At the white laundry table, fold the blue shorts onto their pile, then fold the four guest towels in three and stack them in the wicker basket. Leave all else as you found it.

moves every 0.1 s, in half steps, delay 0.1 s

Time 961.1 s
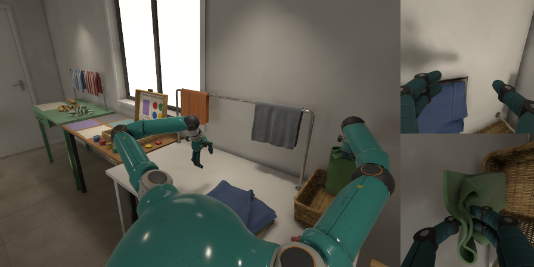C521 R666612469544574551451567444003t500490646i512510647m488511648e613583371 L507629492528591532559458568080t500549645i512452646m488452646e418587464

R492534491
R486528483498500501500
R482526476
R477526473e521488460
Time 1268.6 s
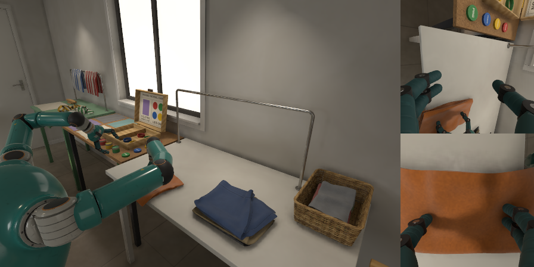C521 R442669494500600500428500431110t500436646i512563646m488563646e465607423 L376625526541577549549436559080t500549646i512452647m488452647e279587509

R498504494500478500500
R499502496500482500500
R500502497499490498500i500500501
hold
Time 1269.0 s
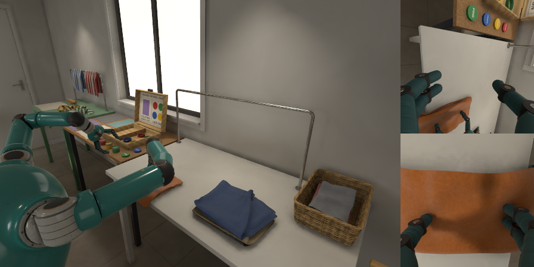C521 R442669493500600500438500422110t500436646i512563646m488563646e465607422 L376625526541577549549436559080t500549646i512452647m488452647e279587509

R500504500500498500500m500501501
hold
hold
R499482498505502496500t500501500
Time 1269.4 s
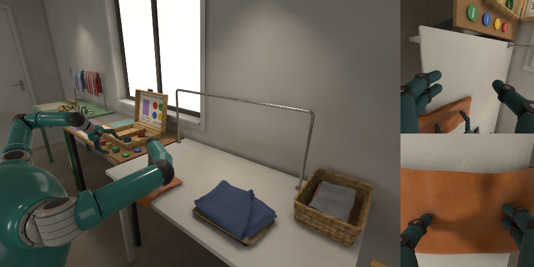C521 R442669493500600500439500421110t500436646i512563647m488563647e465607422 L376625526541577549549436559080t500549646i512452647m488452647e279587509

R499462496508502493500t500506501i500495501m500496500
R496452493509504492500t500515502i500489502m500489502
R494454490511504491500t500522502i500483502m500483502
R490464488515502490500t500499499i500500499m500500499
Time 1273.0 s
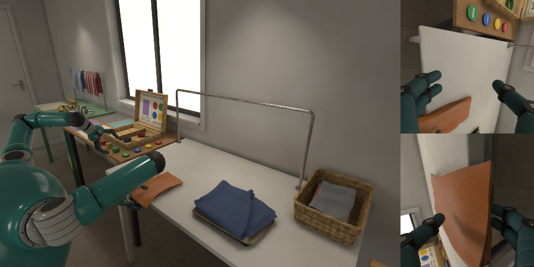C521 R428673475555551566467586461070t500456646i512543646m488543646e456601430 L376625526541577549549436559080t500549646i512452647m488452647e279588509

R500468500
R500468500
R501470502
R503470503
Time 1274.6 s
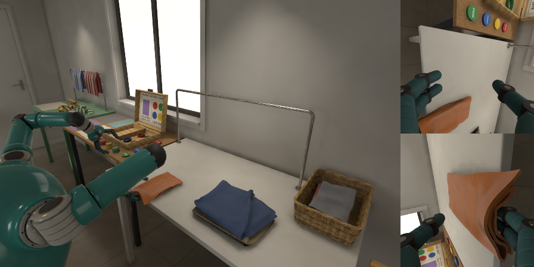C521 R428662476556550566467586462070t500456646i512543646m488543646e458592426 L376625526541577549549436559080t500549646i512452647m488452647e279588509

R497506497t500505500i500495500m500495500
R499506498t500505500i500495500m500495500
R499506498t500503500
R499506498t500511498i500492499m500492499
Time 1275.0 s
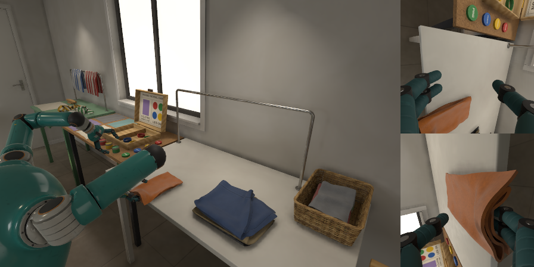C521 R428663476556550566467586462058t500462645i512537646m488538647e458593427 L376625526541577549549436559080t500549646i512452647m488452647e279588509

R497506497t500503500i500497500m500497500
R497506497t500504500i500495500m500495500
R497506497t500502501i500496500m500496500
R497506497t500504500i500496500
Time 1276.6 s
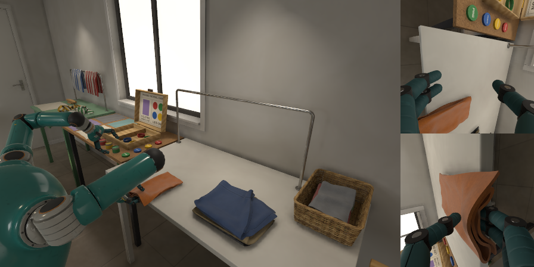C521 R426668473556550566467586462016t500482645i512516646m488516646e456598429 L376625526541577549549436559080t500549646i512452647m488452647e279588509

R499506498t500504500i500496500m500496500
R497504497t500504500i500496500m500496500e491498505
R499502498t500504500i500496500m500495500
Rt500504500i500495500m500495500
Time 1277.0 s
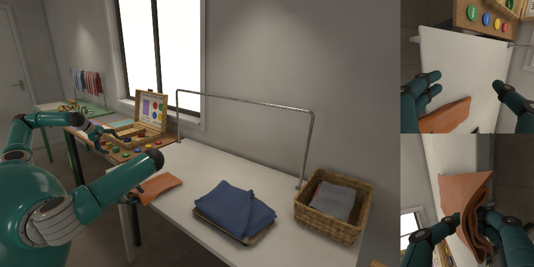C521 R425669473556550566467586462009t500486645i512512647m488512647e455598430 L376624526541577549549436559080t500549646i512452647m488452647e279587509

Rt500505500i500495500m500495500
Rt500506500i500494500m500494500
Rt500502499i500494499m500493499
Ri500492499m500492499
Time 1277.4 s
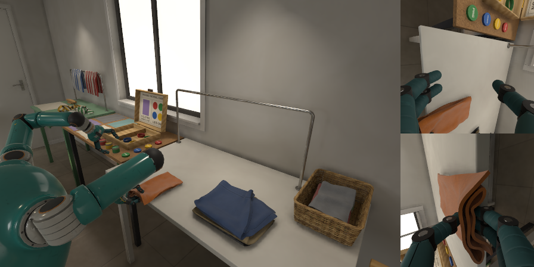C521 R426669473556550566467586462006t500486647i512510648m488510648e455598430 L376625526541577549549436559080t500549646i512452647m488452647e279587509

Rm500491498
Ri500492499m500492499
Rt500512495i500492496m500491496
Rt500525488i500483490m500483490
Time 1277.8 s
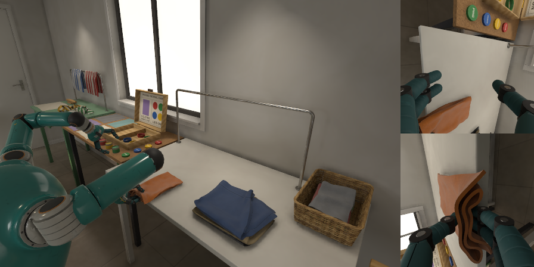C521 R426669473556550566467586462006t500483647i512506648m488506648e455598430 L376625526541577549549436559080t500549646i512452647m488452647e279587509

Rt500536479i500475484m500474484
Rt500537478i500473484m500473484
R500496500
R501484502t500535479i500474485
R504470505498498501500
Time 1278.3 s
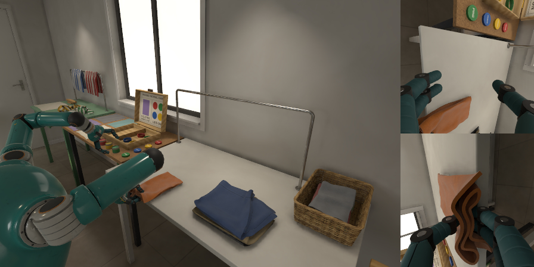C521 R426669473556550566467586462001t500486646i512505647m488505647e455598430 L376625526541577549549436559080t500549646i512452647m488452647e279587509

R507462508
R508456509498500501500
R508454512497500503500
R512452514
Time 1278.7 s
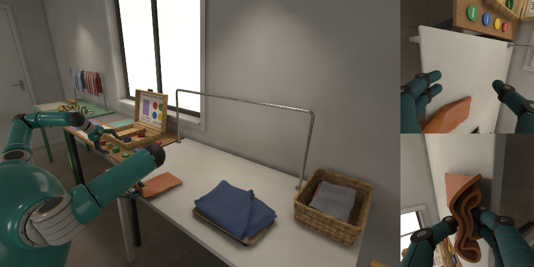C521 R427661474555552566467586461001t500486646i512505647m488505647e458591427 L376625526541577549549436559080t500549646i512452647m488452647e279587509

R514450517497500503500
R517448520497500503500
R520446523497500503500
R521446524495500504500
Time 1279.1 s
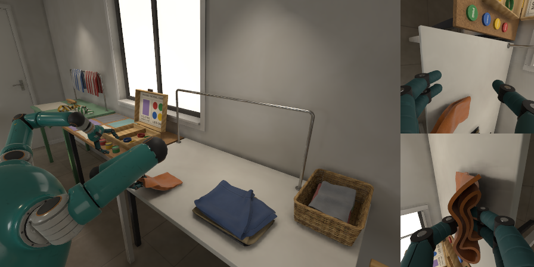C521 R430650478554554565465584458001t500486646i512505647m488505647e461582420 L376625526541577549549436559080t500549646i512452647m488452647e279587509

R522444526495500504500
R525442529495500504500
R525442529495498504500e504466468
R526440530495498504500
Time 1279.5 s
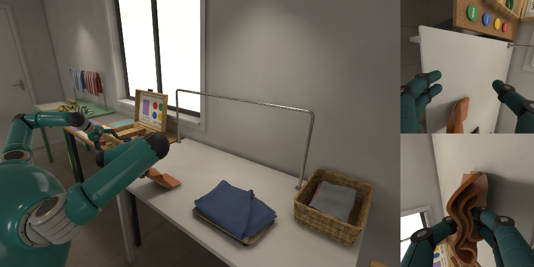C521 R435638484552558562463581455001t500486646i512505647m488505647e464575413 L376625526541577549549436559080t500549646i512452647m488452647e279587509

R527438532495500504500
R530438532495500504500
R530440532495500504500m500473484
R532440534495500504500
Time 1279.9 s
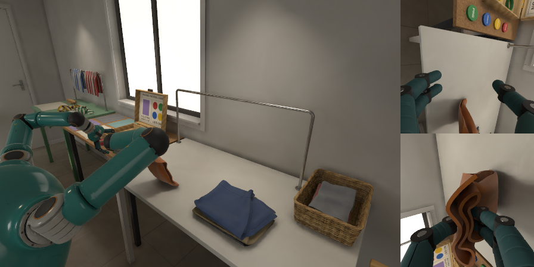C521 R441625491550562561460578452001t500486646i512505647m488505647e465569406 L376625526541577549549436559080t500549646i512452647m488452647e279587509

R532440531495500504500
R531440526495500504500
R528440523495500504500
R525442520497500503500
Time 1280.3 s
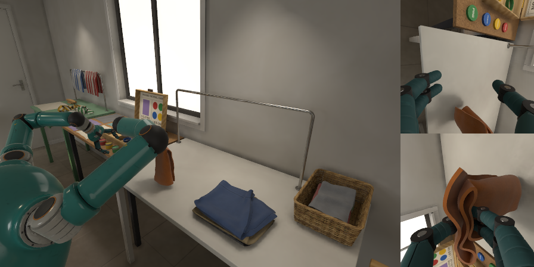C521 R448612498548566558458575449001t500487646i512505647m488505647e464566404 L376625526541577549549436559080t500549646i512452647m488452647e279587509

R523444514498500501500e490482495
R525446508498500501500e492480491
R528446499498500501500t500534479
R533450495
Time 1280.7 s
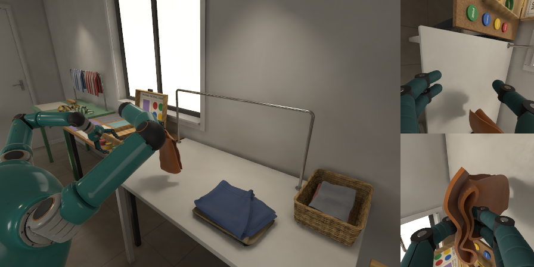C521 R453599501546568557457573448001t500487646i512505647m488505647e463563403 L376624526541577549549436559080t500549646i512452647m488452647e279587509

R535452491498500501500
R535454488
R535456486
R534460484
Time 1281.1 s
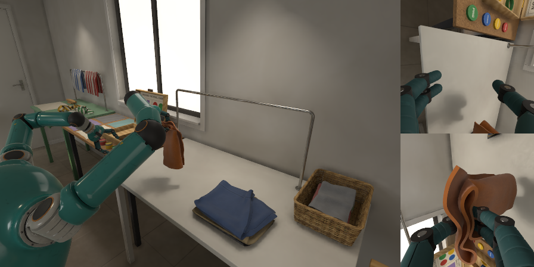C521 R460589499546569556456572447001t500487646i512505647m488506647e464561399 L376625526541577549549436559080t500549646i512452647m488452647e279587509

R533462483498502501500
R530466482
R525470483
R519476486
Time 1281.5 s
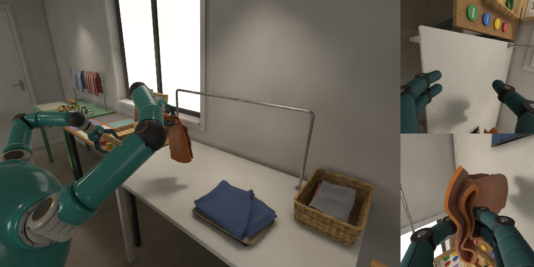C521 R468580496545570555455571446001t500487646i512505647m488506647e465560395 L376625526541577549549436559080t500549646i512452647m488452647e279587509

R511486491
R503496497498500501500
hold
hold
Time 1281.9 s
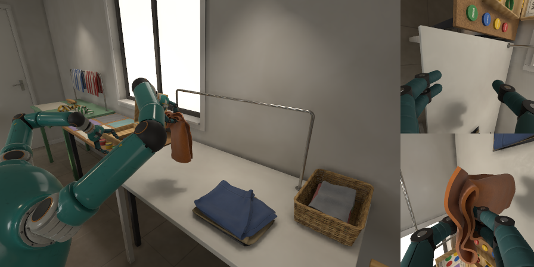C521 R470577494545570555455571446001t500487646i512505647m488506647e465559394 L376625526541577549549436559080t500549646i512452647m488452647e279587509

hold
hold
hold
B501499500
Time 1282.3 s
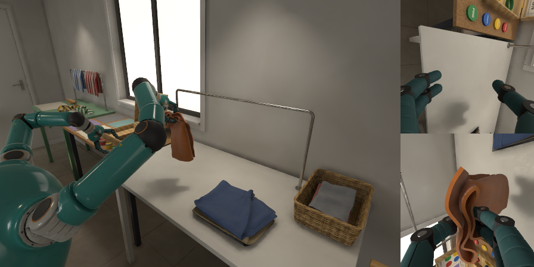C521 R470577494545570555455571446001t500487646i512505647m488506647e465559394 L376625526541577549549436559080t500549646i512452647m488452647e279587509

B502496500
B503493500
B504491500
B506489500
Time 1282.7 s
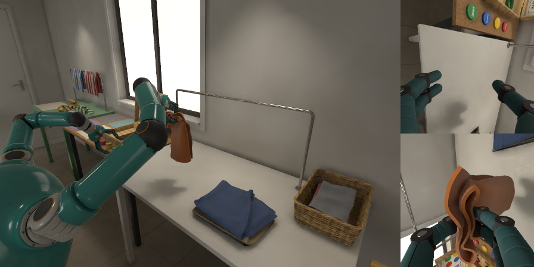C521 R472577493545570555455571446001t500487646i512505647m488506647e467559393 L377625525541577549549436559080t500549646i512452647m488452647e281587508

B507486500
B508483500
B509481500
B510479500
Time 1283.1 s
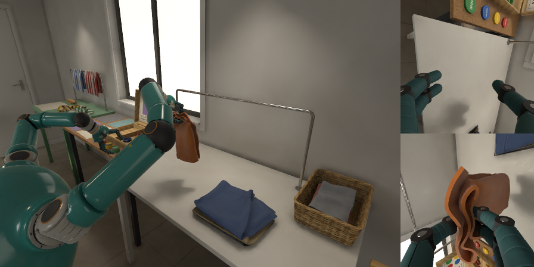C521 R478577492545570555455571446001t500487646i512505647m488506647e473559392 L384625524541577549549436559080t500549646i512452647m488452647e287587507

B511477500
B512475500
B513473500
B514471500
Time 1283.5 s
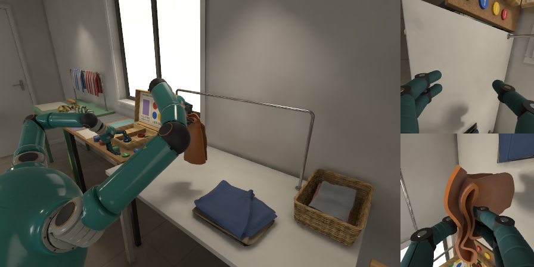C521 R489577489545570555455571446001t500487646i512505647m488506647e484559389 L395625521541577549549436559080t500549646i512452647m488452647e298587504

B515470500
B516468500
B516466500
B517465500
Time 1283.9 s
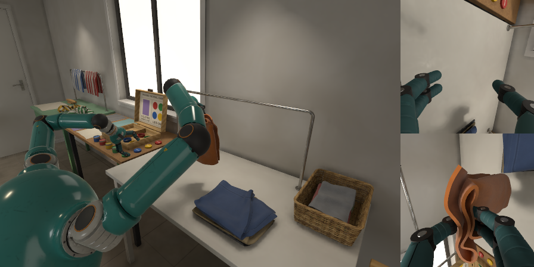C521 R504577486545570555455571446001t500487646i512505647m488506647e499559386 L409625518541577549549436559080t500549646i512452647m488452647e312587501

B517464500
B518464500
B518463500
B519461500
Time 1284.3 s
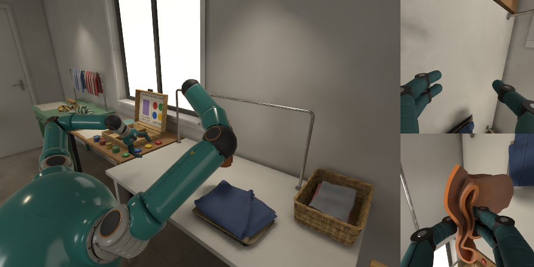C521 R521577481545570555455571446001t500487646i512505647m488506647e516559382 L426625513541577549549436559080t500549646i512452647m488452647e329587496

B519460500
B519460500
B519461500
B519461500
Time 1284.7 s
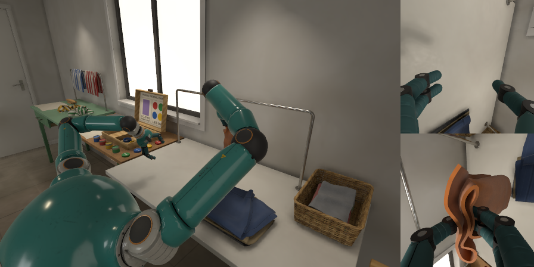C521 R540577477545571555455571446001t500487646i512505647m488506647e534559377 L445625509541577549549436559080t500549646i512452647m488452647e348587492

B519461499
B519461499
B519461500
B518462500
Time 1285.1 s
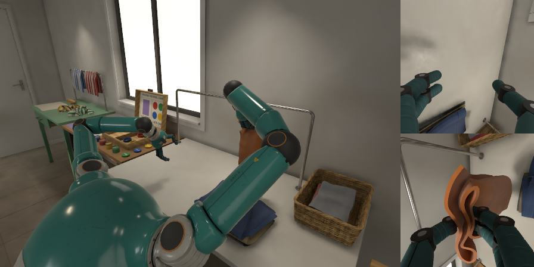C521 R559577472545570555455571446001t500487646i512505647m488506647e553559372 L464625504541577549549436559080t500549646i512452647m488452647e367587487

B517463500
B517464500
B517465500
B517467500
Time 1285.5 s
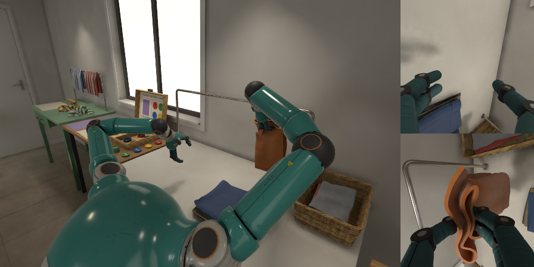C521 R576577468545570555455571446001t500487646i512505647m488506647e571559368 L482625500541577549549436559080t500549646i512452647m488452647e385587483

B516468500
B515469500
B514471500
B513473500
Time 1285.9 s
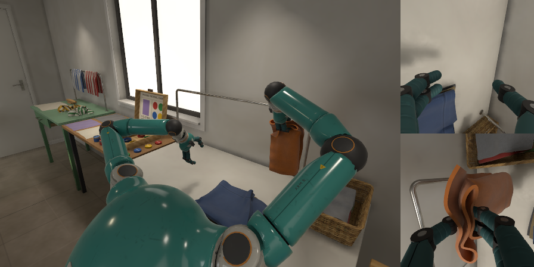C521 R592577464545571555455571446001t500487646i512505647m488506647e586559364 L497625496541577549549436559080t500549646i512452647m488452647e400587479

B512475500
B511477500
B510479500
B509481500
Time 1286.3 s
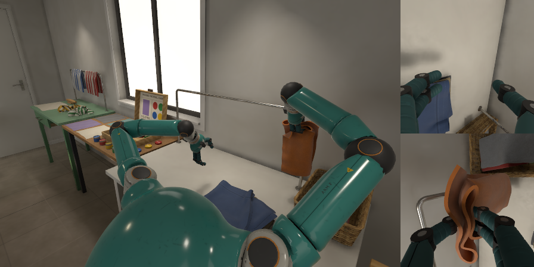C521 R604577461545571555455571446001t500487646i512505647m488506647e599559361 L510625493541577549549436559080t500549646i512452647m488452647e413587476

B508483500
B507486500
B506488500
B504491500
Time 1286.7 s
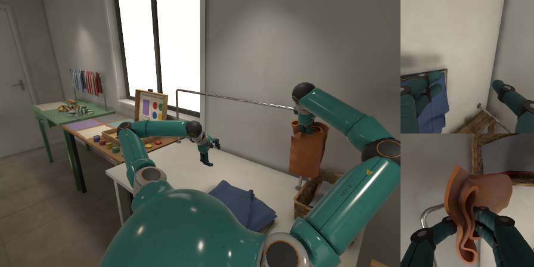C521 R612577459545570555455571446001t500487646i512505647m488506647e607559359 L518625491541577549549436559080t500549646i512452647m488452647e421587474

B503494500
B502496500
hold
hold
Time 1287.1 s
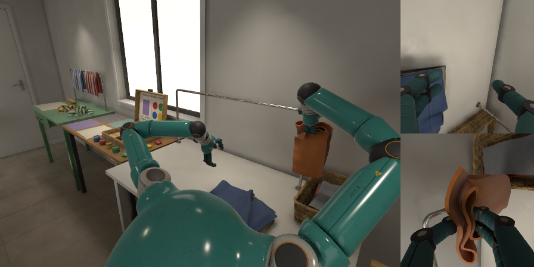C521 R615577458545570555455571446001t500487646i512505647m488506647e610559358 L521625490541577549549436559080t500549646i512452647m488452647e424587473

hold
hold
hold
hold
